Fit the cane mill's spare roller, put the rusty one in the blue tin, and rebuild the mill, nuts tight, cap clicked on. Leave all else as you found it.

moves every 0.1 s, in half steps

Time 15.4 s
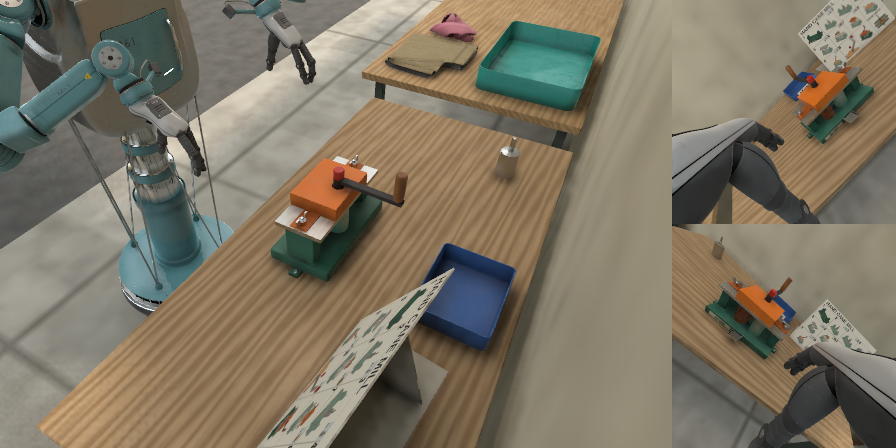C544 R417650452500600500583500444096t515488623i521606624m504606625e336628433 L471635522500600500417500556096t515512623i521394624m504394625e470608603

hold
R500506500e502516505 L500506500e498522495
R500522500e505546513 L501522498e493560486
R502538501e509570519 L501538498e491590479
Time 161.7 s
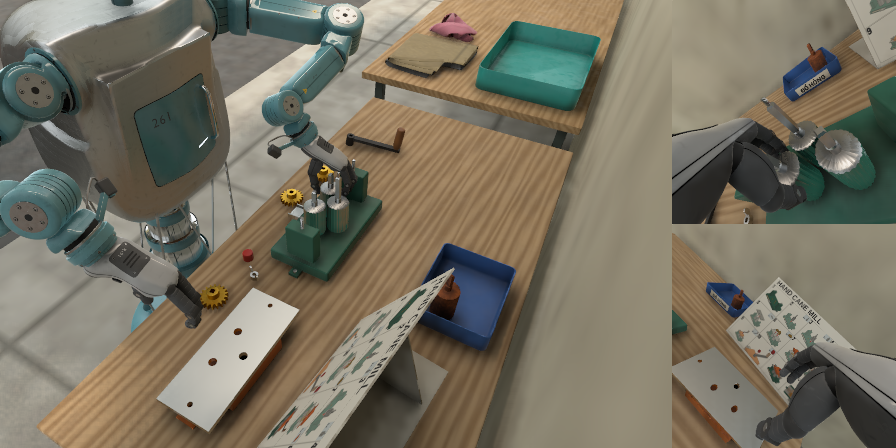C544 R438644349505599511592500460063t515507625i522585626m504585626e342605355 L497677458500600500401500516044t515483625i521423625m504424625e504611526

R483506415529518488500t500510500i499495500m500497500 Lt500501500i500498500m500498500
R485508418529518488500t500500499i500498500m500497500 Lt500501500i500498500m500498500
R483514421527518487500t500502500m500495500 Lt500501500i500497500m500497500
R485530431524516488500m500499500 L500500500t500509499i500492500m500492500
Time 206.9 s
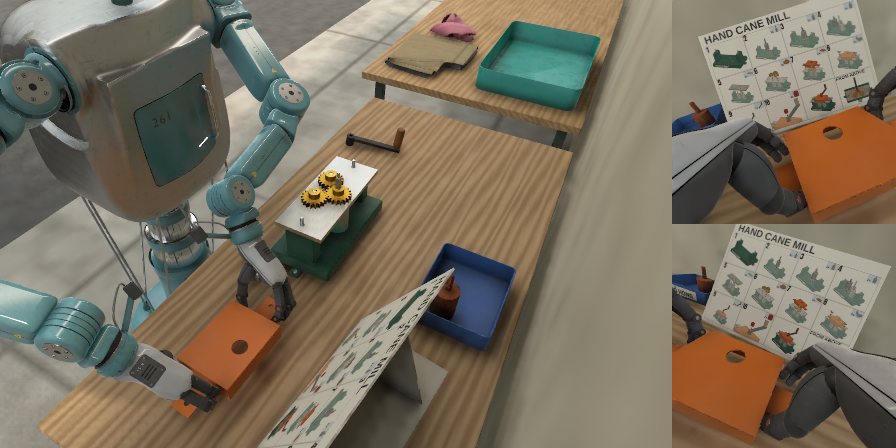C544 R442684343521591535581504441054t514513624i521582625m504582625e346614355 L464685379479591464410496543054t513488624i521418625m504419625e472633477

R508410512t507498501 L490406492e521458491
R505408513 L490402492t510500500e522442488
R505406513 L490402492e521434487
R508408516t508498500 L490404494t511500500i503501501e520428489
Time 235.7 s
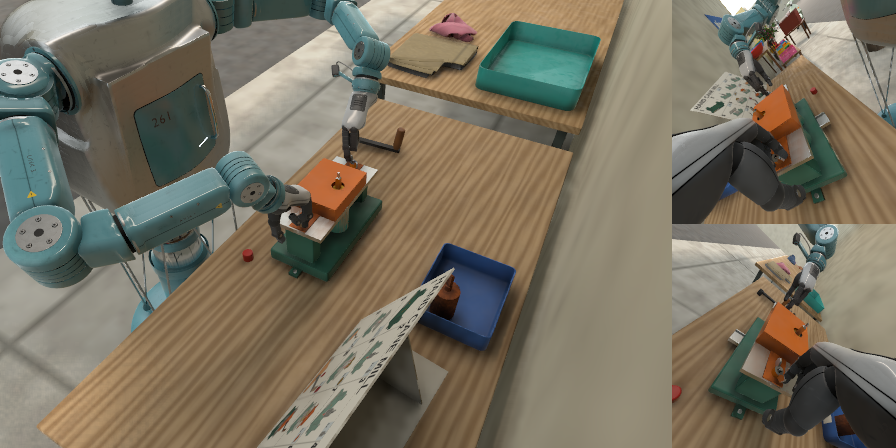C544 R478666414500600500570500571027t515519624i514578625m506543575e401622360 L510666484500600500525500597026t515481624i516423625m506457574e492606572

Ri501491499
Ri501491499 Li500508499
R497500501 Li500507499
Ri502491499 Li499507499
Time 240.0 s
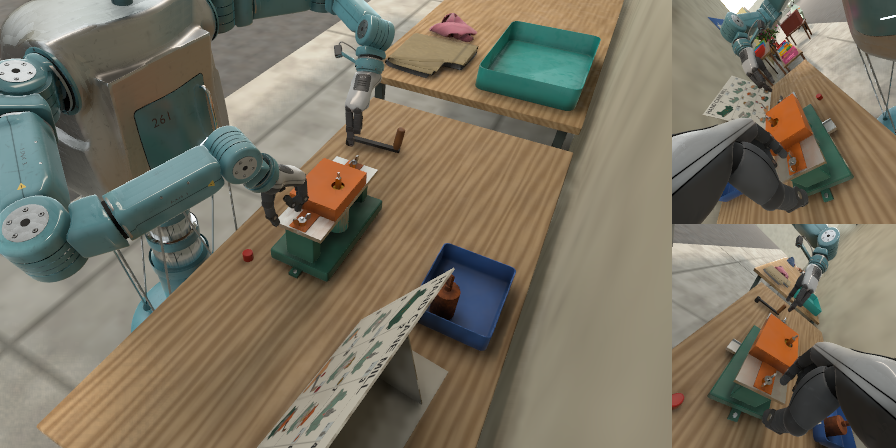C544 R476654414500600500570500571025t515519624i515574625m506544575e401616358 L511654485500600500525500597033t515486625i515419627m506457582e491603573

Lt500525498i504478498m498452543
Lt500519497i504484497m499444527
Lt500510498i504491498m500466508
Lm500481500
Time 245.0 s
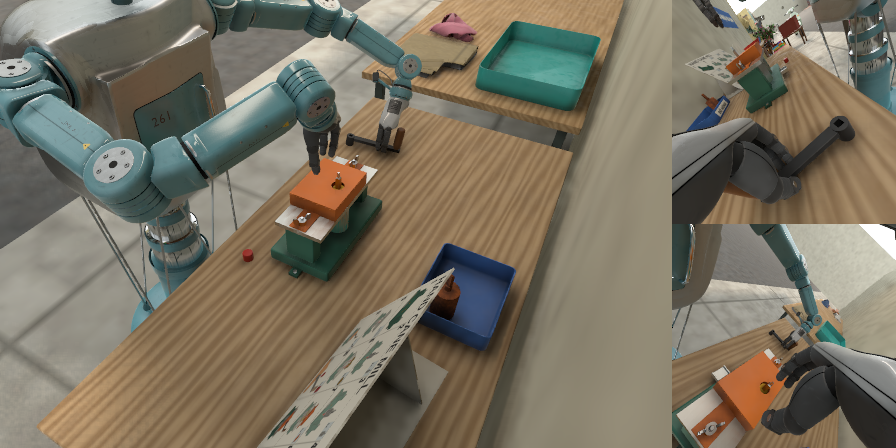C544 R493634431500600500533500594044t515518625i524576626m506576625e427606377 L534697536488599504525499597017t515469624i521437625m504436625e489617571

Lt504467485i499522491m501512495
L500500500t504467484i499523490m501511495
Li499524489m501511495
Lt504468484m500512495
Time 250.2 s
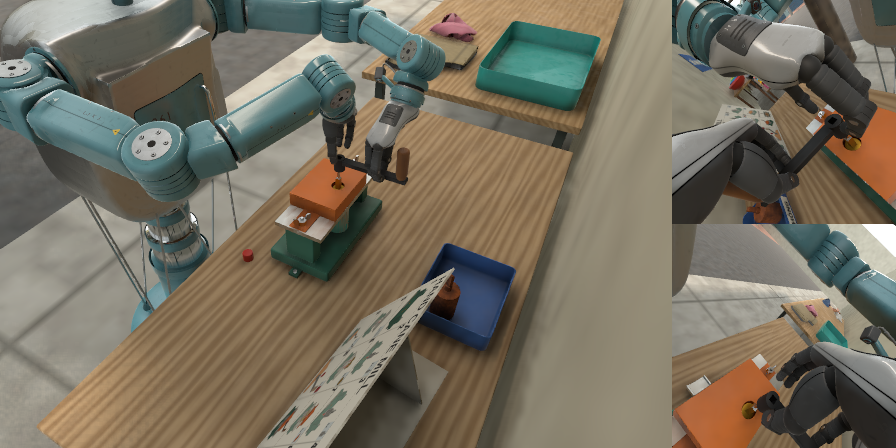C544 R501640446500600499533501594044t515518625i524576626m506577625e436606389 L522644435502600498556501583011t515465623i518439625m504439624e503599516

R501528503
R500522500
R498518499
R498510499
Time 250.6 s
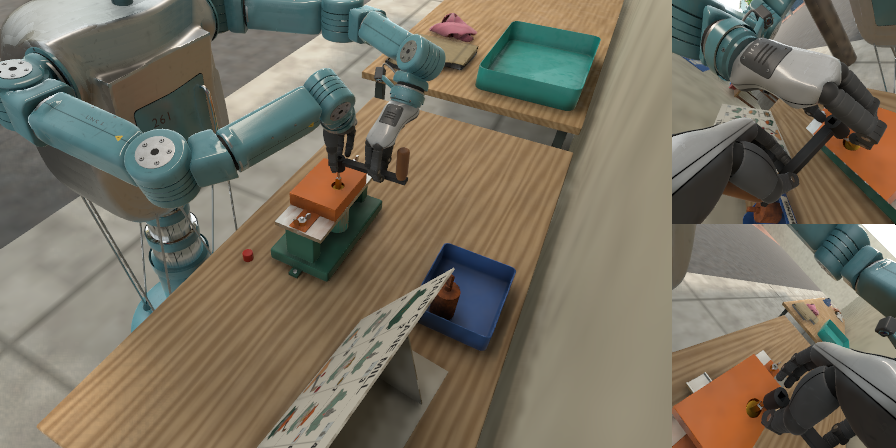C544 R501645446500600500533500594044t515518625i524576626m506577625e435609389 L522644435503600498556501583011t515465623i518439625m504439624e503599516

hold
hold
R500500500
hold
L497498501
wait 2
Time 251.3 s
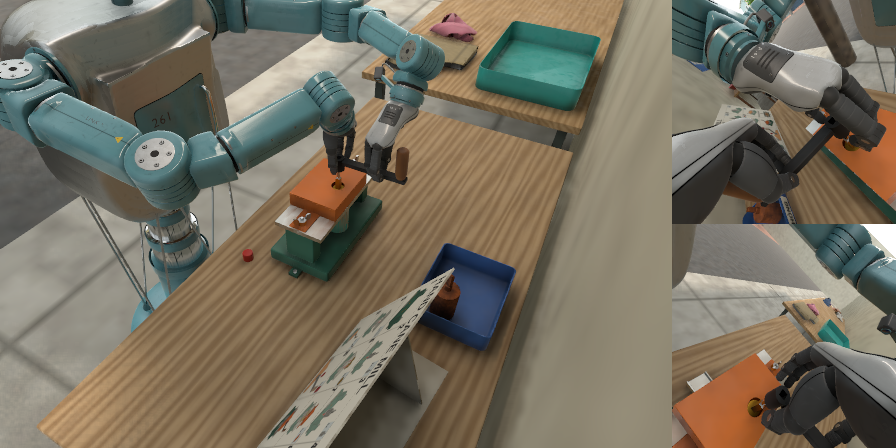C544 R501646446500600500533500594044t515518625i524576626m506577625e435610388 L522644435503600498556501583011t515465623i518439625m504439624e503599516

hold
Rt500505500i500494500m500495500 Lt503468484i501525488
hold
Rt500505500i500494500m500495500 Li499524489
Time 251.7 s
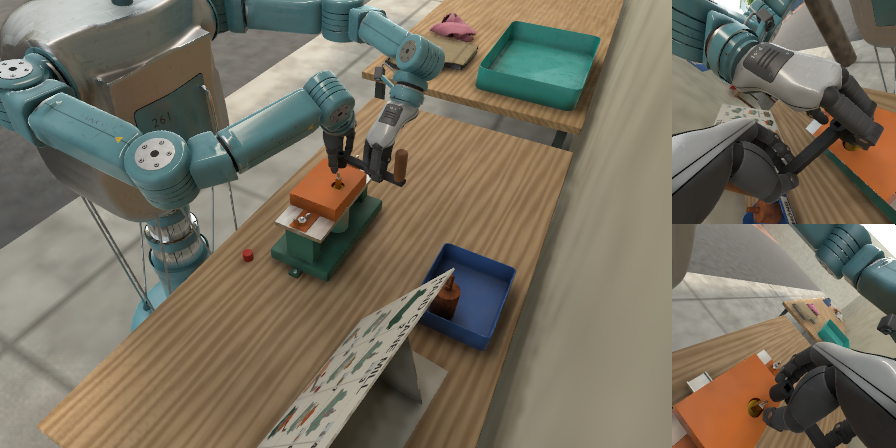C544 R501646446500600500533500594036t515522625i524571626m506573625e435610388 L522644435503600498556501583011t515465623i525440625m505438625e503599516

Rt500505500i500494500m501500500 Lt504468484i496522490
Rt500505500i500499500 Li494520491m500511495
Rt500505500
Rt500505500
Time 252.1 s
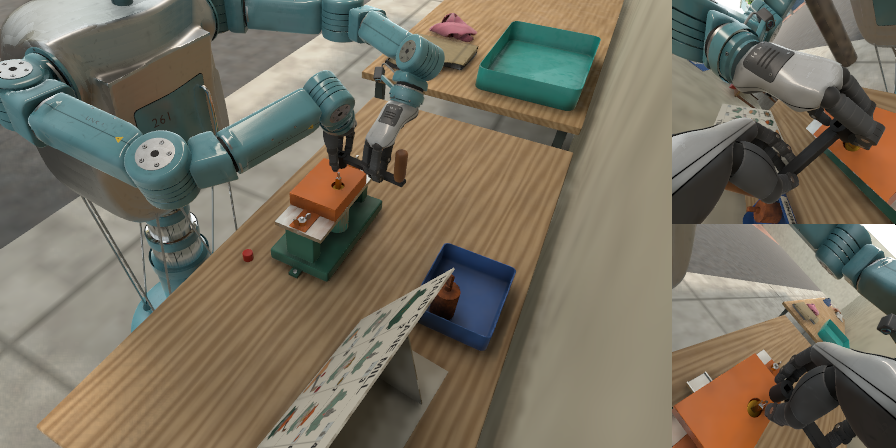C544 R501646446500600500533500594031t515526625i524570626m507574625e435610389 L522644435503600498555501583011t515465623i526439625m505438625e503599516

Rt500505500 Lt505469485i494521491
Rt500505500
Rt500505500 Lt506468485i496522490
Rt499505500 Li499524489
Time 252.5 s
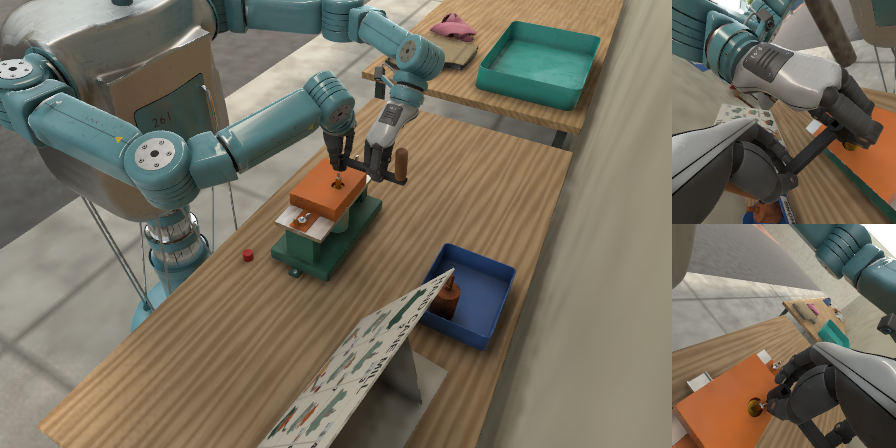C544 R501646446500600500533500594024t516533625i524570626m507574625e435610388 L522644435503600498556501583011t514465623i520439625m504438625e503599516

Rt499505500
Rt500503498i500496499m499498499
Rt501511496i499492498m499494498 Lt507467484i503524489
Rt502520492i498488497m499489497
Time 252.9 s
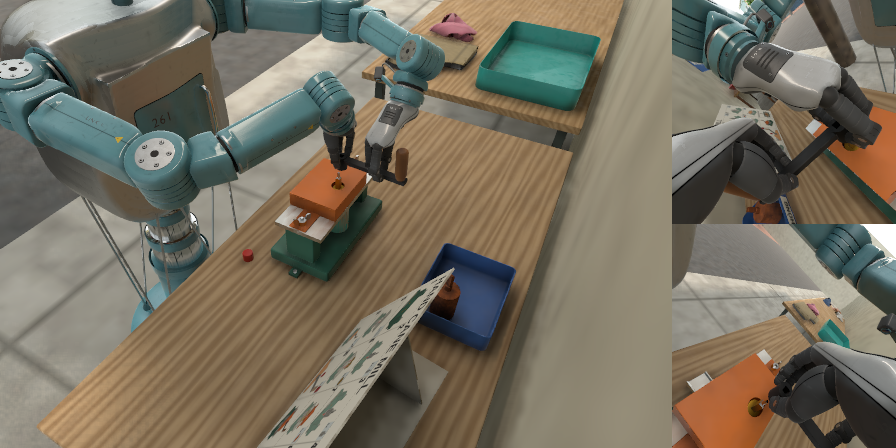C544 R501646446500600500533500594017t515537624i524566625m506571624e435610388 L522644435503600498556501583011t514466623i516440624m504439624e503599516

Rt503526488i498486496m500487496
hold
Rm500488496
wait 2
R498500499 L498500499
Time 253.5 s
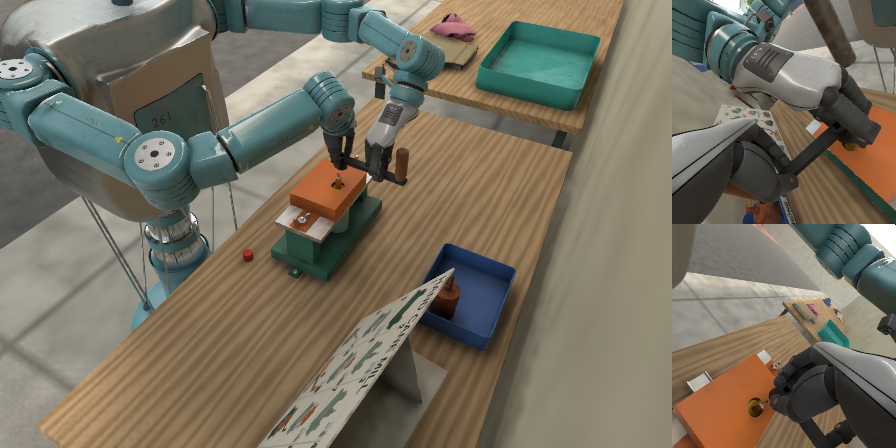C544 R501646446500600500533500594014t516539623i524565625m506570624e435610388 L522644435502600498556501583011t514466623i516440624m504439624e503599516

R497502497 L495502496
R494504493 L494504493
R494506493 L492504492
R495508496 L493504495
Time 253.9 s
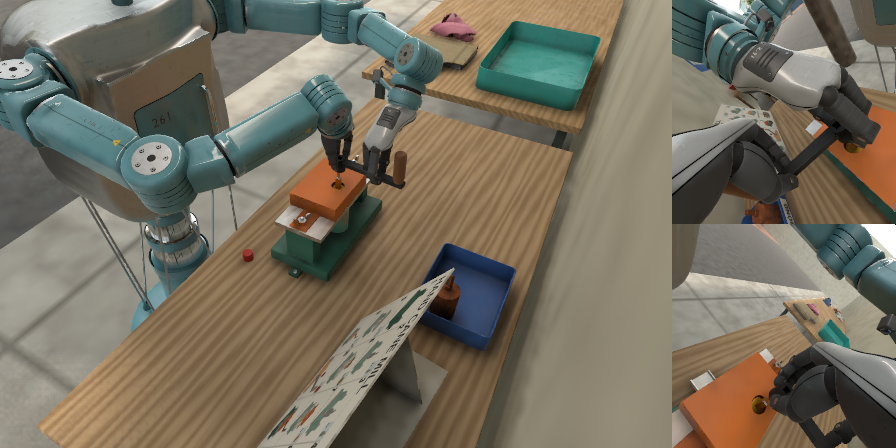C544 R500647445501600500533500594014t516539623i524565625m506570624e434611387 L521645434502600498556501583011t513466623i516440624m504439624e503600516

R498508499 L496506498
R500510500 L498510499
R500510500 L500510500
R500510500 L500510500
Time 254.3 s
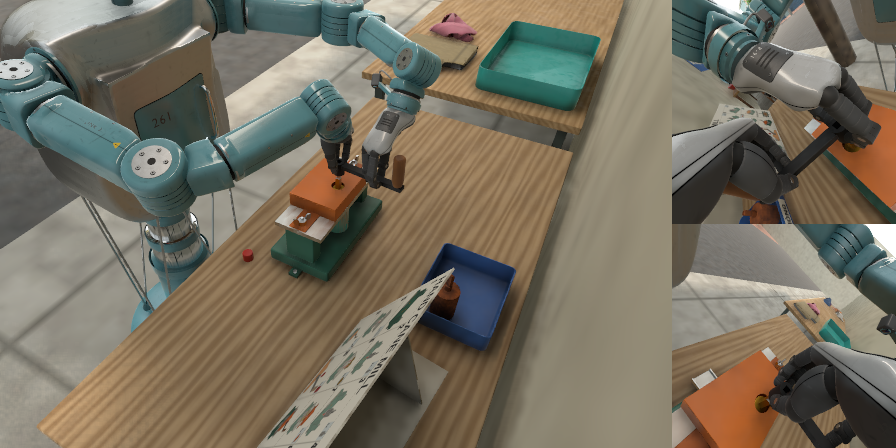C544 R500649445500600500533500594014t516539623i524565625m506570624e434612387 L520647433502600498556501583011t513466623i516440624m504439624e503601515

R500510500 L500508500
R500510500 L500508500
R500510500 L498508499i503524488
R500510500 L498510499
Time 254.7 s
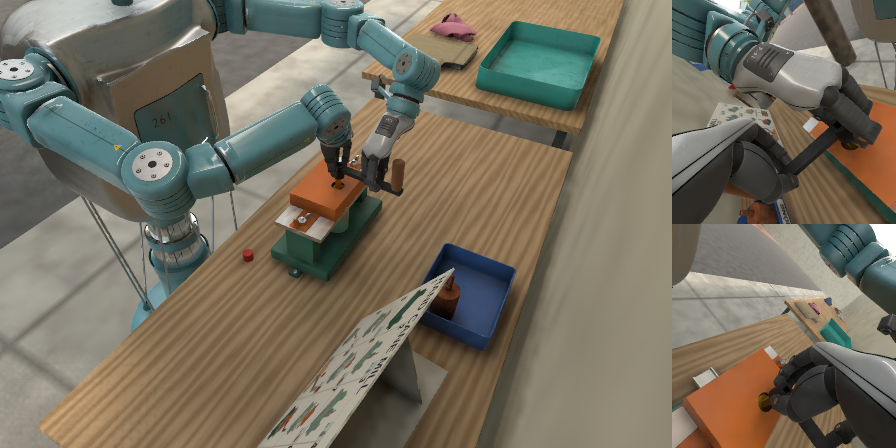C544 R500651445500600500533500594014t516539623i524565625m506570624e433613387 L520649433502600497556501583011t515466623i521440624m504439624e503602515

R500510500 L500510500t506466483i501523489m500510495
R501512498500500500500t501523490i498487496m500487496 L499510502i497520491
R500500500 L500498500500500500500i496519492
L499496502i498520491m500510496
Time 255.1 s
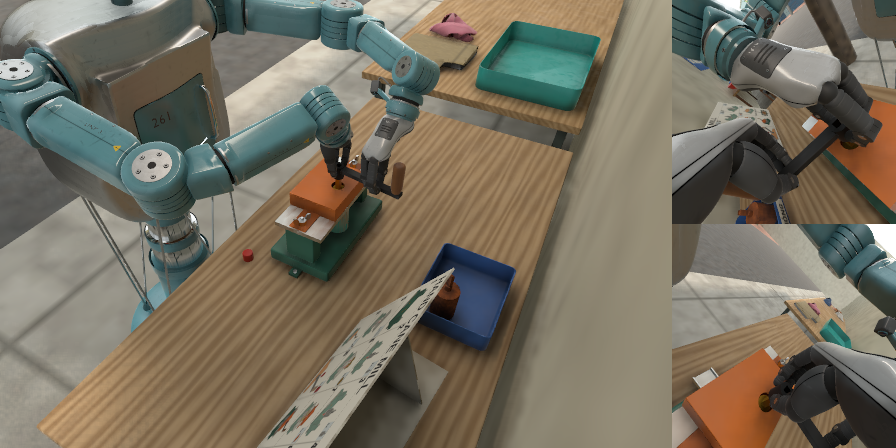C544 R500651445500600500533500594014t516539623i524564625m506570625e433614387 L520650433502600497556501583011t514466623i519440624m504439624e503603515

Li501523490
L500498500
hold
hold
R503502499 L500498500
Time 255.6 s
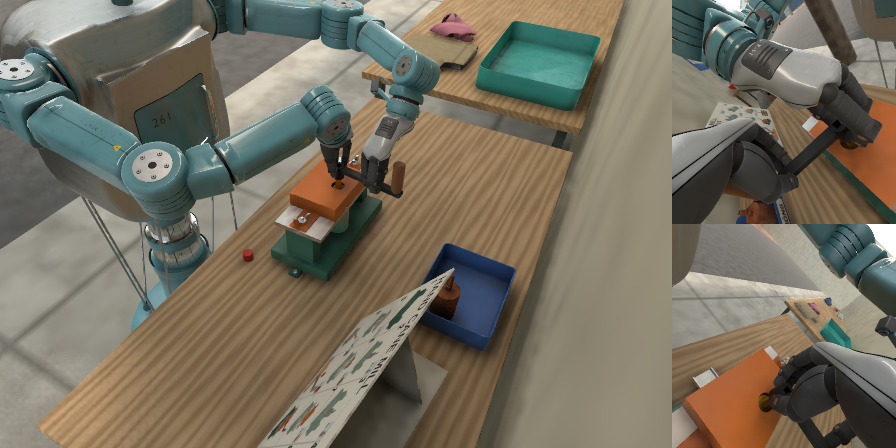C544 R500651445500600500533500594014t515538623i524564625m506570625e433614387 L520650433502600497556501583011t514466623i519440624m503439625e503603516

R503504497 L502496501502500501500
R503504497 L503494499
R503504499 L503494499500500500500
R502504501 L501496503
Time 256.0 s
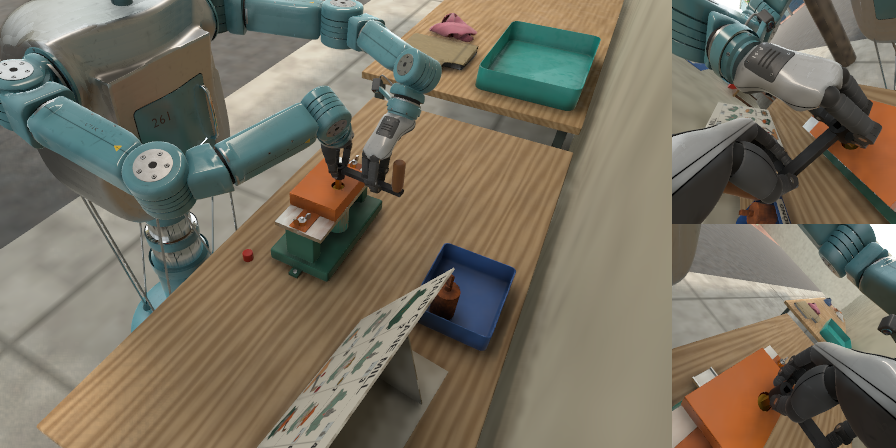C544 R500651445500600500533500594014t516538623i524564625m506570625e434614387 L521649433502600498556501583011t514466623i518440624m503439625e503602515

R501504503 L498498504
R498504504 L497498503
R497504501
L496498500
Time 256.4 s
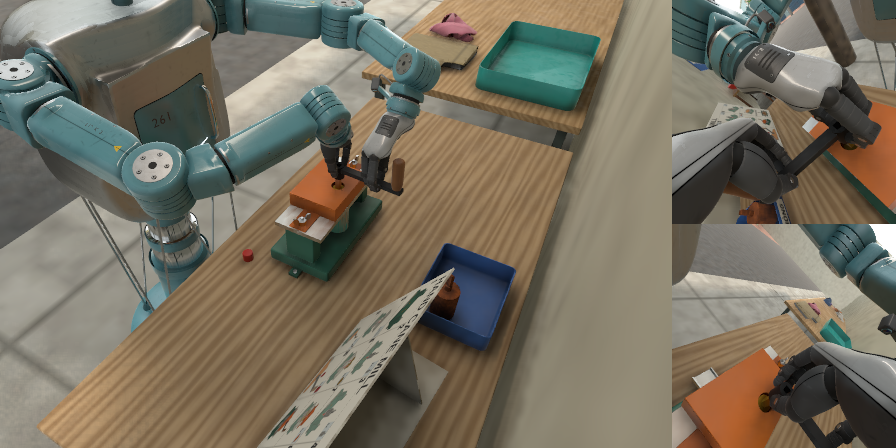C544 R500651445501600500533500594014t515538623i524564625m506570625e433614387 L520649434502600498556501583011t513466623i518440624m503439625e503602516

R498506499 L496500498
R499504497 L497500497
R500504496 L500500496
R502504494 L502498496
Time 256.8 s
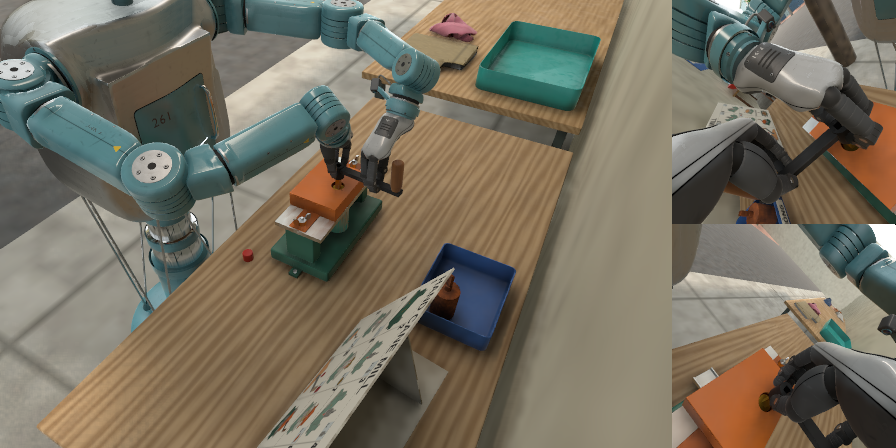C544 R500652445501600500533500594014t516538623i524564625m506570625e433614387 L520649433502600498556501583011t513466623i518440624m503439625e503602515

R503504497 L503498499
R504502502 L504498502
hold
R501502503 L499498502
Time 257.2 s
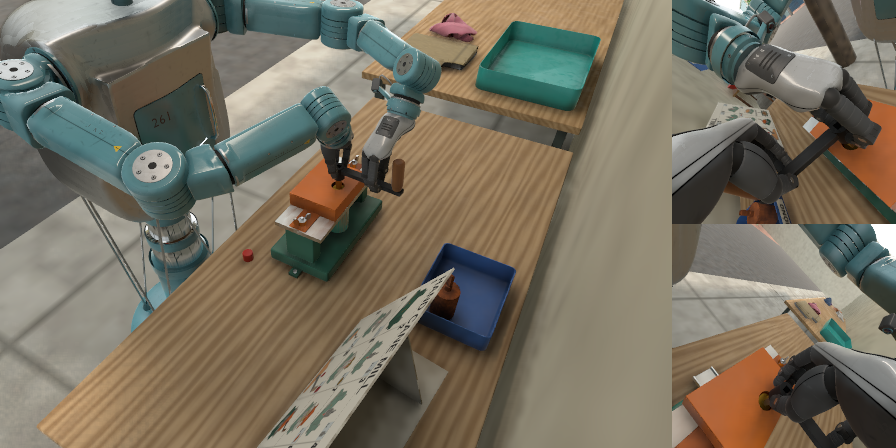C544 R500652444500600500533500594014t515538623i524564625m506570625e433614387 L521649433502600498556501583011t514466623i518440624m503439625e503602515

hold
hold
hold
R500504500 L499502502
R500508500 L499506502
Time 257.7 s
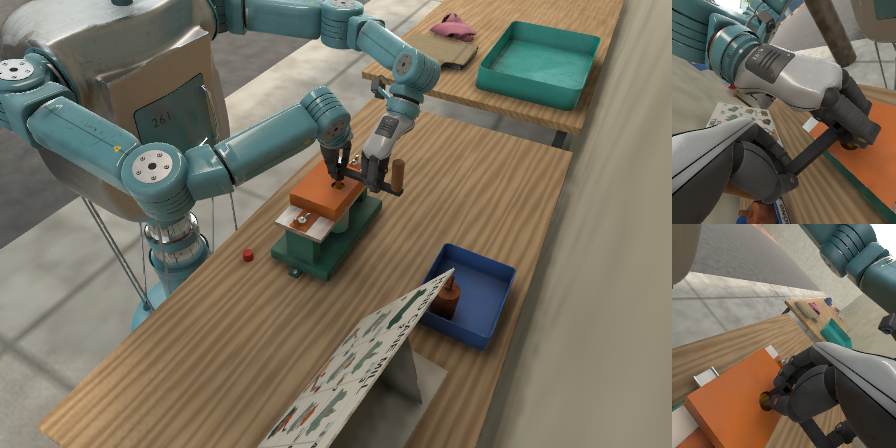C544 R500652444500600500533500594014t515538623i524564625m506570625e433614387 L520650433502600498556501583011t514466623i518440624m503439625e503603515

R502512501 L500508500
R502514501 L500510500
R502514501 L500510500
R502514501 L500510500
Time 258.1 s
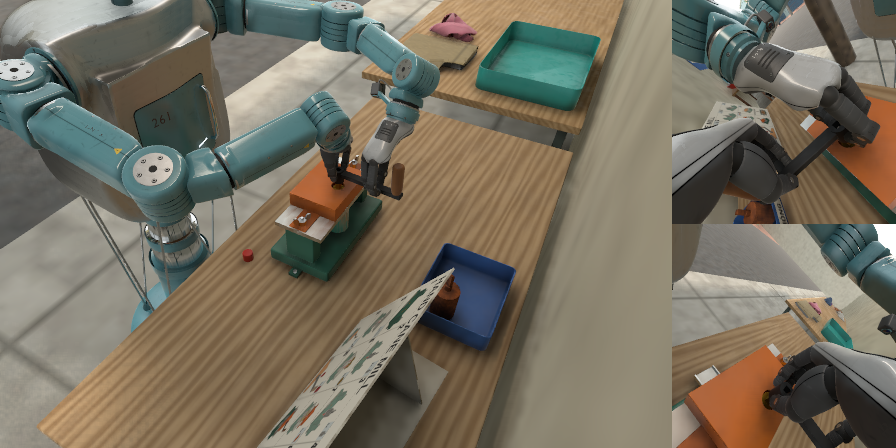C544 R500654444500600500533500594014t515538623i524564625m506570625e433615387 L520652433502600498556501583011t514466623i518440624m503439625e503604515

R502514501 L500510500t507467483m500509496
R502514501 L500510500
R502514501 L500510500
R502514501 L500508500
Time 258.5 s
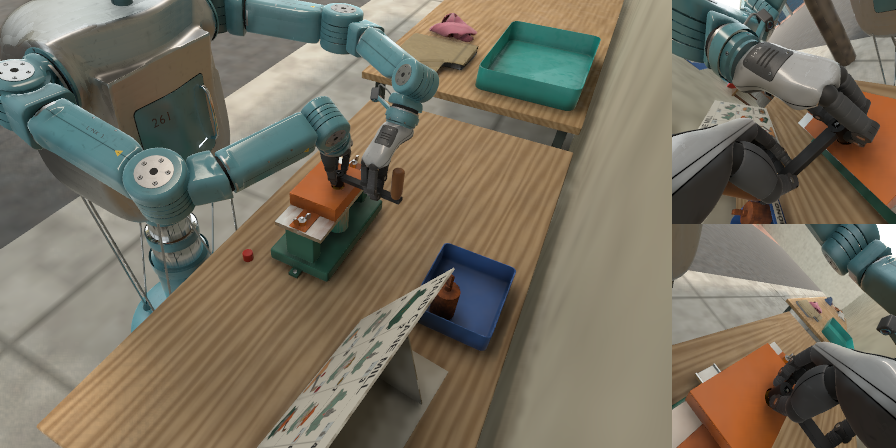C544 R500656444500600500533500594014t515538623i524564625m506570625e433616387 L520655433502600498556501583011t514466623i518440624m502439624e503605515

R501514503 L500508500m501508496
R501514503 L500510500
R502512501 L500508500
R502508501
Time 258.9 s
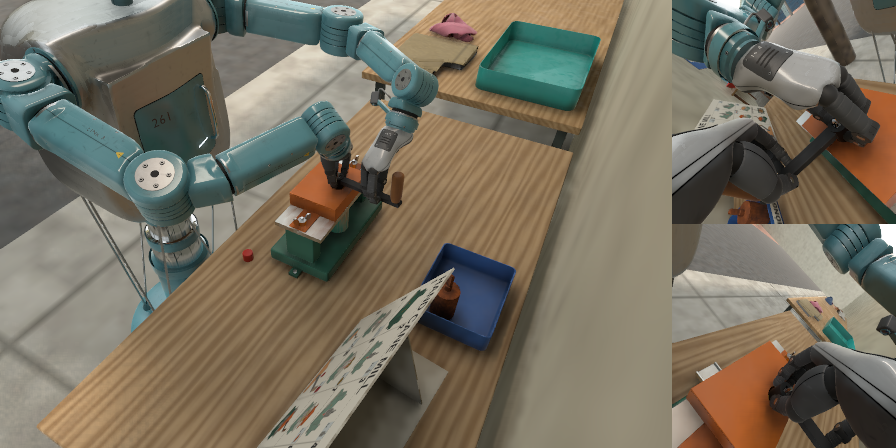C544 R500658444500600500533500594014t515538623i524564625m506570625e433617387 L520657433502600498556501583011t514466623i518440624m502439624e503606515

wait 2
Rt500512496i499495499m500493498 Lt503482493i501513495m501504498
R502502501t500499500i500499500m500499500 Lt499500500i500501500m500501500
Ri500501500m500501500 Lt500501500i500499500m500499500
Rt500499500i500502500m500502500 Lt500501500i500498500m500498500
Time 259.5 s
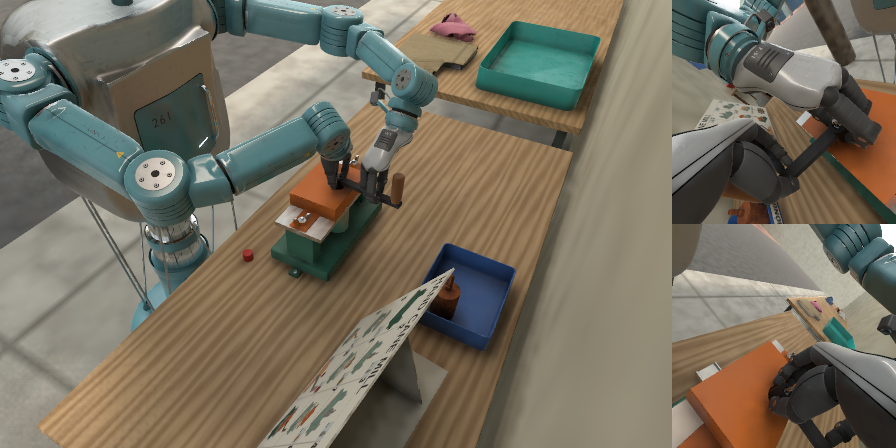C544 R500659445500600500533500594017t515536624i525565625m506571625e433618387 L520657433502600498556501583015t513469624i518438625m502438625e503606515

R502500501t500499500i500502500m500502500 Li500498500m500497500
Rt500498500i500503500m500503500 Lt501501500i499497500m500497500
R500498500t500486500i499510500m500508500 L500498500t501509500i500491500m500492500
R498492499t500480500i499510500m500509500 L500490500t502516500i501487501m501488501
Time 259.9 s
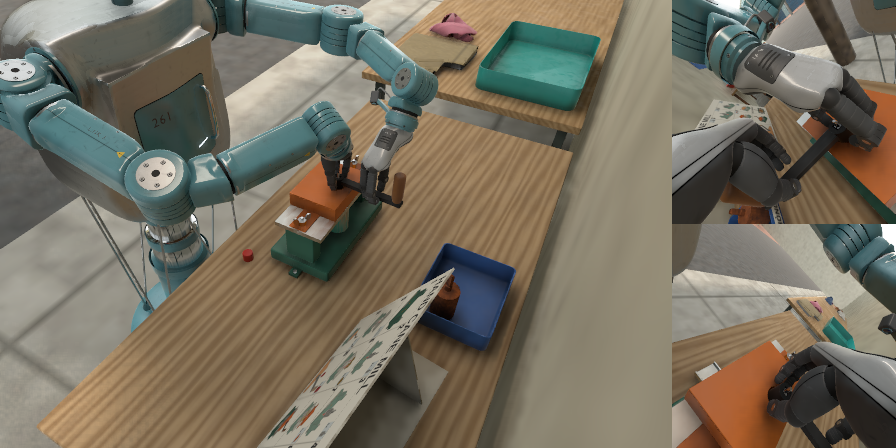C544 R500658445500600500533500594032t515527624i524572625m506577625e433617387 L520656433502600498556501583028t514475624i518431625m502431624e503606515

R494462498t500485500i499506500m500505500 L499458502t502516500i502490501m501491501
R485436494500502500500t500494500m500501500 L500426506t501508500i502495500m501495500e503458508
R457446484500514500500m500497500 L502418531500494500500t500500501i502499500e506452537
R428472474500526500500m500496500 L503428560502486501500t500497500m501499500
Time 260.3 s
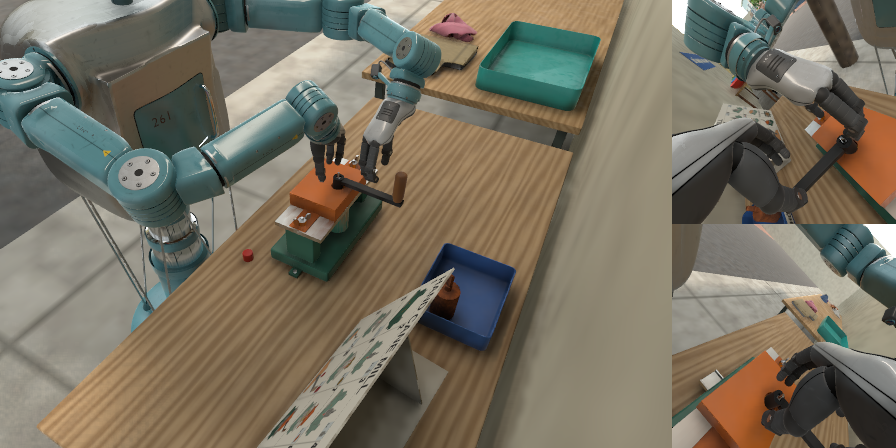C544 R494648442501600499540500592045t515517624i524576625m506579625e430613382 L521641438502600498553500585045t515485624i521424625m503424625e504599519

R410494467502532501500 L505456587501480503500
R404504464501534503500e421502419 L507482603501476503500
R402508465501534503500 L508494612501474503500
R402508465502534501500 L508496612501474503500e477496618
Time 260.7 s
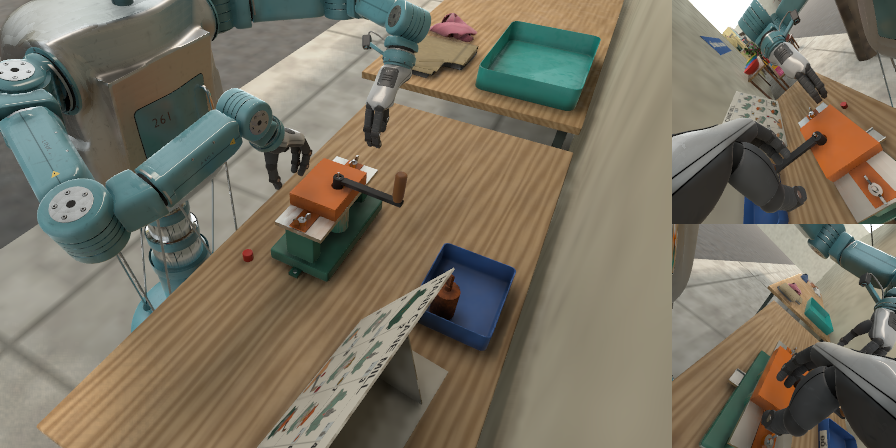C544 R473649435501600500562499579044t515517624i524576625m506577625e413614365 L522637460502600499537501593043t516483624i521424626m504424625e503597543

R404514464501534503500 L506498611501476503500e469492611
R412522467501534503500 L506496611501476503500
R425540473499530502500 L508498610501476503500
R436556478499524502500 L508496610501476503500
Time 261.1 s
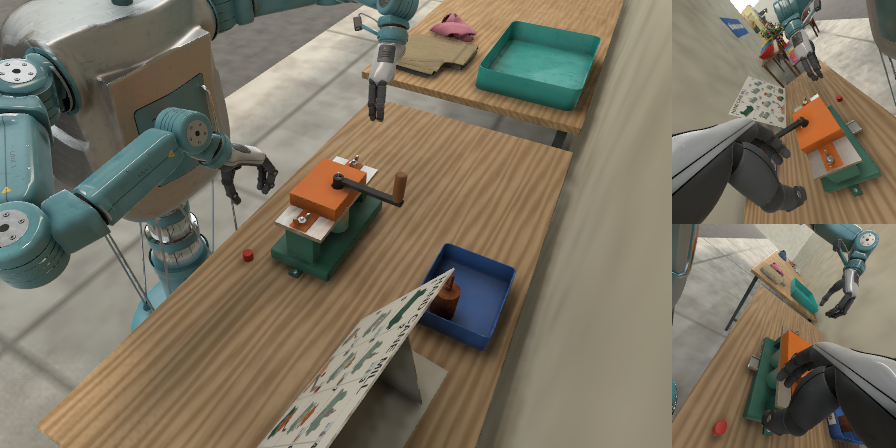C544 R455655428501600500579499562044t515517624i524576625m506577625e395616356 L524636484501600499519501598043t516483624i521424626m504424625e495596566

R453578483499514502500 L506498611501476503500
R470592488 L507496607502476501500
R487600495 L508498594502478501500
R496600498 L506498578501482503500
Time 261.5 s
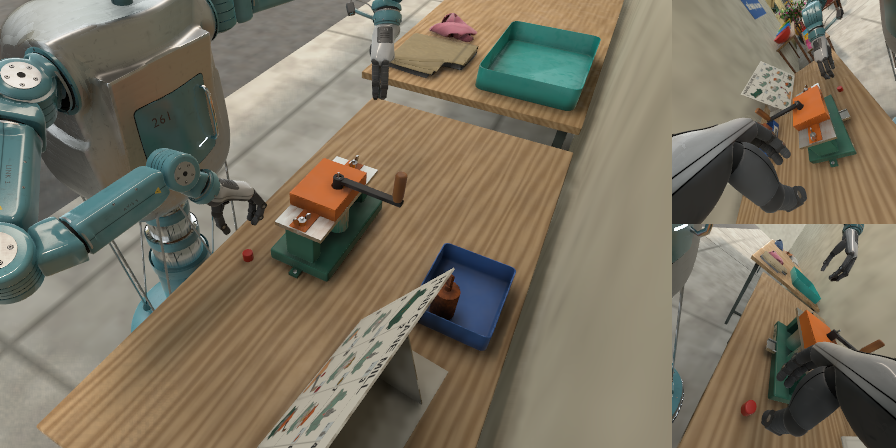C544 R449675426500600500581500558044t515517624i524576625m506577625e384625355 L525635506501600499501501600044t516483624i521424626m504424625e483598582

R500590500 L503498545501490503500
R500574500 L500500515
R500544500
hold
